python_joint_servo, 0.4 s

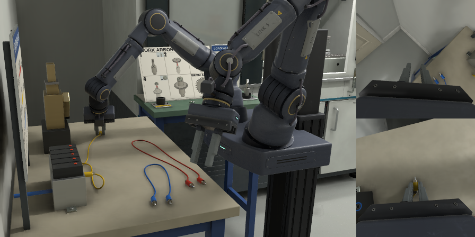R joints -12 56 -16 82 -43 60 130, 534 -288 866, -9 -50 -86, -99 17 0, 13. L joints 16 5 -5 118 -57 30 60, 420 426 1013, 38 32 -87, 65 -76 0, 25. Torso joints 537. Base. Camera 753 1159 1344, -34 -90 -28, -94 35 1
right.servo_j([-0.203, 0.985, -0.285, 1.423, -0.748, 1.042, 2.269])
right.gripper.move(0.013)
left.servo_j([0.282, 0.093, -0.082, 2.064, -0.994, 0.521, 1.040])
left.gripper.move(0.025)
torso.move(0.537)
base.move(0.000, 0.000, 0.000)

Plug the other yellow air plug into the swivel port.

right.servo_j([-0.209, 0.960, -0.286, 1.449, -0.757, 1.028, 2.262])
right.gripper.move(0.000)
